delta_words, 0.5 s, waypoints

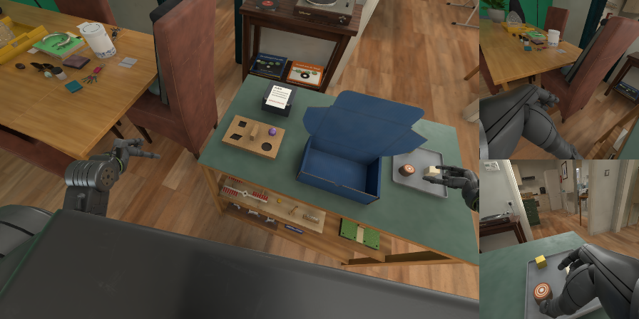R 601 545 263, -41 67 62, 84 1 55, 37, tips 13 5 105, 13 73 106, 5 36 62, -8 34 55, -18 33 50. L -285 511 332, 57 68 46, 73 -16 -67, 81, tips 13 10 103, 18 -89 104, 3 -89 105, -11 -90 102, -24 -88 86. Base. Camera 630, 0 87 50, 100 0 0

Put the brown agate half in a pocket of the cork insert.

R left 16 down 56 away 41 tipright 1 open 1t500500500i500500500m500500500r500500500l500500500 L right 0 tipaway 0
